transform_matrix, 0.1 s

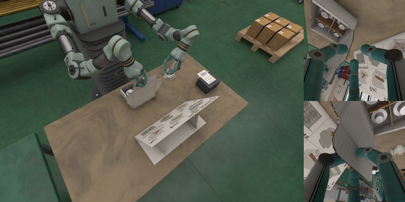R 610 -25 228, 31 26 -92, -54 84 5, 2, tips 0 -8 147, 10 6 147, -7 3 148. L 599 182 187, 7 -58 -81, 40 76 -51, 28, tips 0 22 146, 19 -11 146, -19 -11 147. Base. Camera 1013 -294 846, -39 34 -85, 60 80 4
right matrix: -0.782 -0.541 0.308 0.610 -0.480 0.839 0.256 -0.025 -0.397 0.053 -0.916 0.228; gripper: 0.002; thumb: 0.000 -0.008 0.147; index: 0.010 0.006 0.147; middle: -0.007 0.003 0.148
left matrix: -0.915 0.399 0.068 0.599 0.288 0.760 -0.582 0.182 -0.284 -0.513 -0.810 0.187; gripper: 0.028; thumb: 0.000 0.022 0.146; index: 0.019 -0.011 0.146; middle: -0.019 -0.011 0.147
base: 0.000 0.000 0.000

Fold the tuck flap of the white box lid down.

right matrix: -0.692 -0.542 0.476 0.606 -0.478 0.839 0.261 -0.025 -0.541 -0.047 -0.840 0.227; gripper: 0.023; thumb: 0.000 0.015 0.130; index: -0.023 -0.014 0.119; middle: 0.024 -0.013 0.119
left matrix: -0.915 0.398 0.069 0.599 0.288 0.761 -0.581 0.181 -0.284 -0.512 -0.811 0.187
